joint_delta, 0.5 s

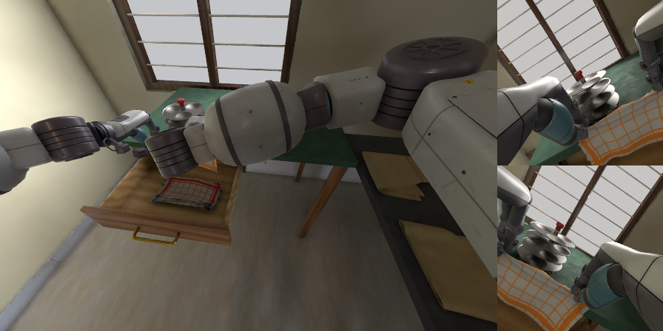R joints 131 7 -104 114 -151 97 -67, 693 216 873, 46 4 -89, 89 -1 46, 0, tips 20 52 153, 32 61 154, 6 64 155. L joints 98 88 -72 128 25 -39 72, 703 396 874, 45 -6 -89, -89 2 -45, 0, tips 21 -47 154, 32 -63 155, 6 -59 154. Torso joints 287. Base. Head 7 46. Camera 256 10 1237, 69 8 -72, 12 -99 0

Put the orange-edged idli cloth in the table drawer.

R480484446477418501534500t504522492i497486494m500493497 L448480480477300533648500t503474490i497516493m501506497 B500500500
